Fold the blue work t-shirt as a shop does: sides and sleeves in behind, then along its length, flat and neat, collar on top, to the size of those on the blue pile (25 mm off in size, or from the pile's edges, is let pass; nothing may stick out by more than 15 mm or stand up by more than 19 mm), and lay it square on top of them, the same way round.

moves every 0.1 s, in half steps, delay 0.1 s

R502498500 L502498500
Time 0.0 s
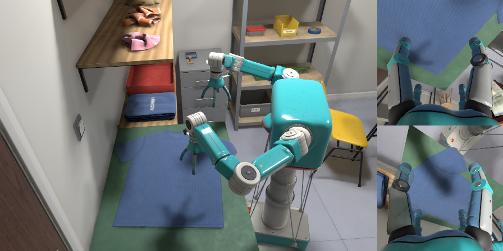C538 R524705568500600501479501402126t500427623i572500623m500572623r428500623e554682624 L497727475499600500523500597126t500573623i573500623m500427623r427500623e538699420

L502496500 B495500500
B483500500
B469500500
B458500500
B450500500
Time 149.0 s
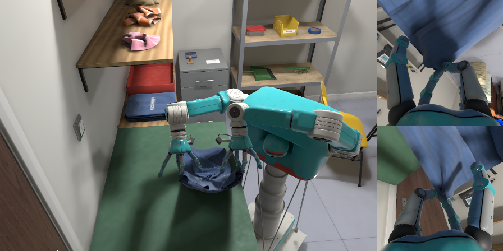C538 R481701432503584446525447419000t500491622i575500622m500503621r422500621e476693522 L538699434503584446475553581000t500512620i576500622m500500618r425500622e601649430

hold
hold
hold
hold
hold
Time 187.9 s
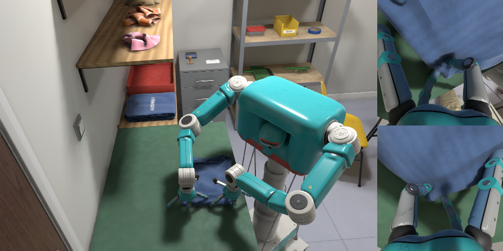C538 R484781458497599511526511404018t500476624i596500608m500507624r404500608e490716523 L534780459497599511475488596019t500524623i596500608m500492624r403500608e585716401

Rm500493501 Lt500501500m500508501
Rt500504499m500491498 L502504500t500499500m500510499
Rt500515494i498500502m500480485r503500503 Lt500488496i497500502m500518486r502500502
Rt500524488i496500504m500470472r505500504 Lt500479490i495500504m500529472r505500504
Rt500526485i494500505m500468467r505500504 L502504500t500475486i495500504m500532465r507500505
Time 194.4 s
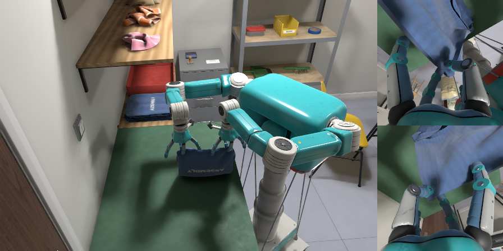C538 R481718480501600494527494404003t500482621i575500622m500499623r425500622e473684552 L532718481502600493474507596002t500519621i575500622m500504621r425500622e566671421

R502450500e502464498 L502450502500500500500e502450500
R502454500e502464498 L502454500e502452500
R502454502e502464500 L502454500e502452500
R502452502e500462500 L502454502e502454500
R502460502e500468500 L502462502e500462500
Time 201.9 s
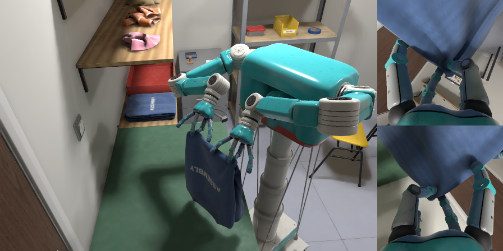C538 R494677462451564441459423451002t500483621i575500622m500499623r425500622e479672546 L525676423451564441542576549001t500518621i575500622m500503621r425500622e589616398

R502486502e537548481 Le498504492
Re522532489
hold
R502494502500500500500
hold
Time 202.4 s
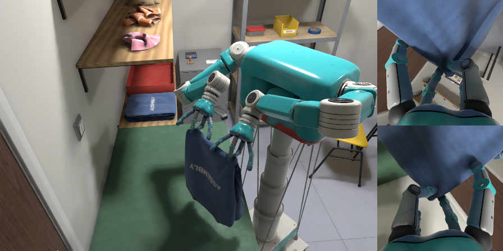C538 R494675462450564441459423451002t500483621i575500622m500499623r425500622e486681542 L525674422451564441542576549001t500518621i575500622m500503621r425500622e589616397

hold
B500500497
B498500490
B496500479
R504496506 B495500468
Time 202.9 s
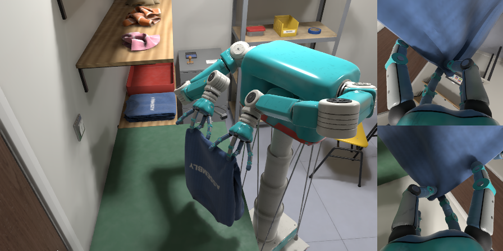C538 R493675464450564442458423452002t500483621i575500622m500499623r425500622e487681543 L524674424450565442542576549001t500518621i575500622m500503621r425500622e588616397

B493499459
L500496502 B491497450
L498498502 B490496441
B490495431
R500496502500502500500 B489493424
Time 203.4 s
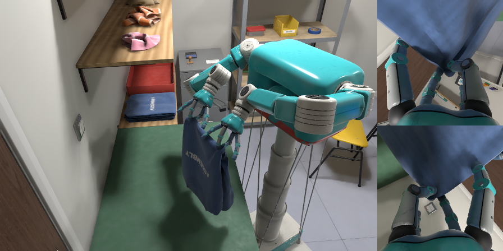C538 R492675484441564451451423459002t500483621i575500622m500499623r425500622e497681561 L515674439441564451550577541001t500518621i575500622m500504621r425500622e575616401

R500496504 B487491417
B486489411
L502496502 B485487405
R500498502 B484485404
B483482404
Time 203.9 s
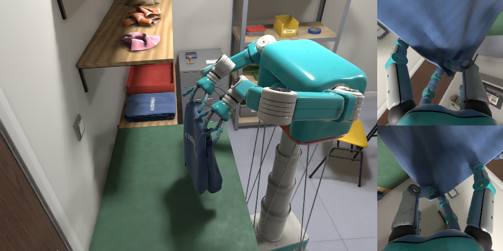C538 R493675514430564468442423474002t500483621i575500622m500499623r425500622e518681587 L504674465430564468559577527001t500518621i575500622m500504621r425500622e553616412

B484480404
B484477405
B485475410
B487473414
B489471421
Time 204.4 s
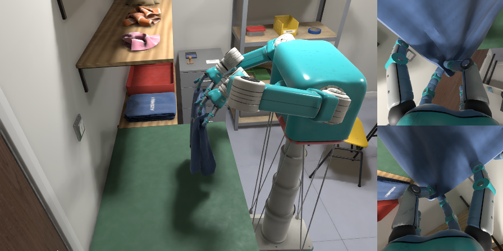C538 R503675542424564487437423489002t500483621i575500622m500499623r425500622e546681606 L501674492425564487563577511001t500518621i575500622m500504621r425500622e535616429

B491468431
B493466442
B496465451
R502496498 B500464460
B503462474
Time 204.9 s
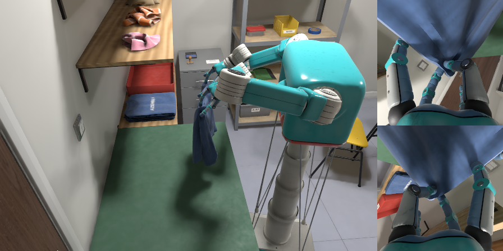C538 R512675557423564499436423499002t500483621i575500622m500498623r425500622e566681615 L503674507423564499564577501001t500518621i575500622m500504621r425500622e526616441

L498498500 B504461487
R498496498 B505461489
B505461480
R506496500 B506459480
B506458472
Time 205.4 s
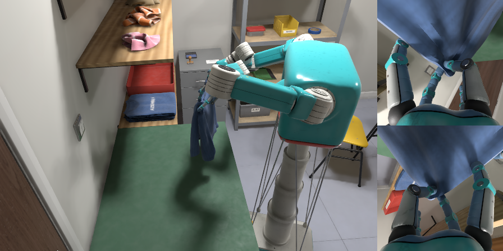C538 R516674566423564506436423505002t500483621i575500622m500498623r425500622e574681618 L502674517424564505564577496001t500518621i575500622m500504621r425500622e519616449

B507458469
L498498500 B507456464
R502496500 B508455461
B508453461
B508451457
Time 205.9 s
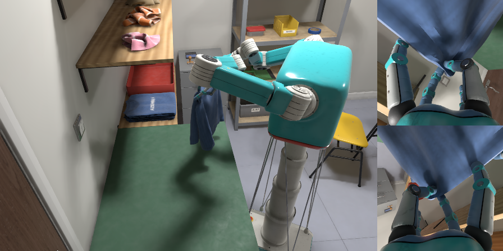C538 R526675585426564521439423517002t500483621i575500622m500498623r425500622e593681624 L502674540426564520562577483001t500518621i575500622m500504621r425500622e506616469

B508450452
B508448448
R502496502 L502496502 B508445445
Rm500469470 B508443443
B508441441
